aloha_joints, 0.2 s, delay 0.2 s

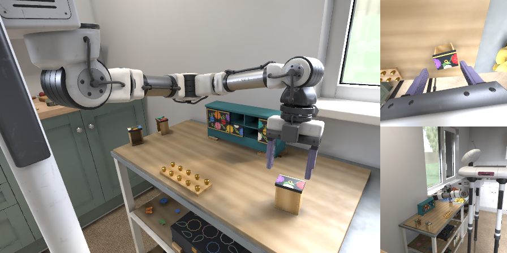R joints -12 76 83 109 -89 -98 -105, 559 -322 129, -16 -2 -99, 15 -99 0, 76. Torso joints 650. Base. Camera 99 -490 427, 63 69 -36, 71 -70 -8
[-0.213, 1.335, 1.454, 1.897, -1.546, -1.718, -1.832, 0.69, 0.650, 0.000, 0.000, 0.000]

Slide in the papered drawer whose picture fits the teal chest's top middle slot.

[-0.188, 1.329, 1.452, 1.878, -1.538, -1.708, -1.843, 0.69, 0.650, 0.000, 0.000, 0.000]
